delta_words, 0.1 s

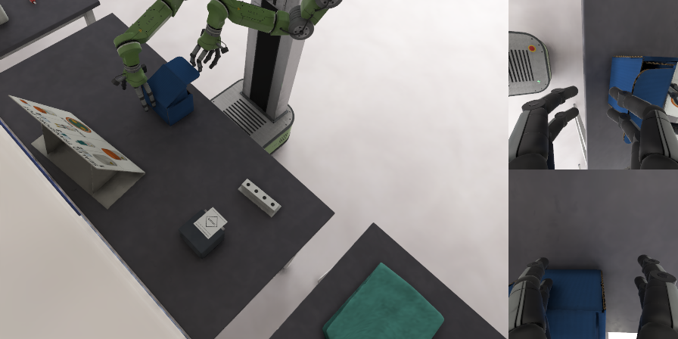R -351 1296 979, -1 100 -9, -69 6 72, 126, tips 18 -74 147, 18 74 147, -18 74 146, -18 -74 146. L -100 1234 1104, -26 93 -25, -67 -36 -65, 45, tips 19 31 146, 18 -30 146, -18 -30 146, -18 30 147. Base. Camera 1372, 8 89 46, 100 -9 0

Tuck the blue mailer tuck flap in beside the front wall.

R right 0 tipaway 0t500501500i500500500r500500500 L left 14 up 2 near 13 tipaway 1 tipright 1 close 1t500500500i500500500m500500500 B500500500
